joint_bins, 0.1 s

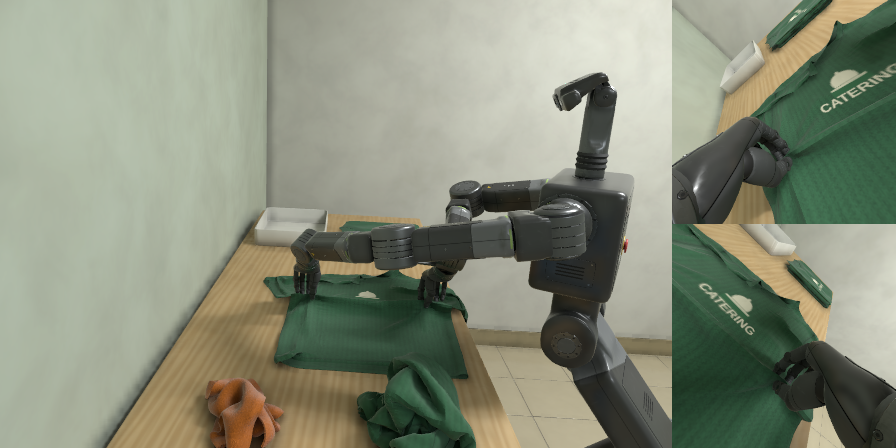R joints 80 1 -108 104 60 -111 158, 355 -1 47, 2 -2 -100, 61 -79 3, 0, tips 21 43 122, 30 58 125, 4 59 126, -12 55 122, -28 55 109. L joints 79 23 -97 42 122 -46 -54, 650 162 46, 1 -2 -100, -55 83 -2, 0, tips 16 -45 121, 20 -60 125, 5 -58 125, -13 -54 122, -28 -55 110. Torso joints 312. Base. Camera -106 1280 678, 50 -82 -29, -84 -53 5

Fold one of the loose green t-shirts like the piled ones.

142 127 128 133 143 130 131 0 128 129 127 129 129 129 128 128 128 128 127 129 128 127 128 138 133 121 138 131 130 136 0 128 128 128 128 128 128 128 128 128 128 128 128 128 129 128 128 128 128 128
